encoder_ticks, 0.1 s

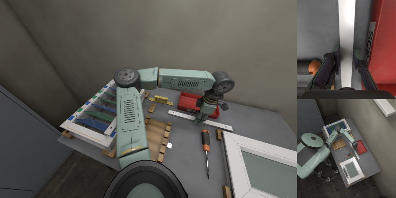R joints -14 103 84 114 76 90 13, 543 -309 22, 0 0 -100, 92 -40 1, 27. Torso joints 575. Base. Head -4 44. Camera 238 -6 489, 72 -5 -70, -7 -100 0
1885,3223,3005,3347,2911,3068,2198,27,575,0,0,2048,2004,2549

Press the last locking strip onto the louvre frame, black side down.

1885,3228,2998,3344,2903,3073,2200,1,575,0,0,2048,2004,2549
